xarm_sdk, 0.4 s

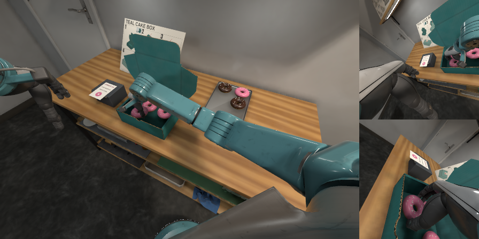R 634 -23 58, 0 0 -100, 98 20 0, 58, tips 15 9 125, 21 84 125, 4 81 125. L 500 158 273, 0 0 -100, -100 0 0, 96, tips 15 12 123, 21 -106 124, 4 -106 125. Base. Camera 155 -28 536, 59 -24 -77, -37 -93 0
right.set_servo_cartesian([633.7, -22.6, 58.1, 180.0, 0.1, 101.4])
right.set_gripper_position(517)
right.move_thumb(15.0, 9.2, 124.7)
right.move_index(20.6, 84.1, 125.5)
right.move_middle(4.0, 81.2, 125.2)
left.set_servo_cartesian([500.3, 157.8, 273.2, 180.0, 0.0, -90.0])
left.set_gripper_position(850)
left.move_thumb(15.2, 12.0, 123.1)
left.move_index(21.2, -105.7, 124.2)
left.move_middle(4.1, -106.2, 125.3)
base.move(0.0, 0.0, 0.0)

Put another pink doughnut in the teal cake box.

right.set_servo_cartesian([633.1, -22.7, 26.3, 179.8, 0.1, 101.4])
right.set_gripper_position(388)
right.move_thumb(15.8, 17.2, 124.3)
right.move_index(20.5, 78.5, 125.3)
right.move_middle(4.0, 77.7, 124.6)
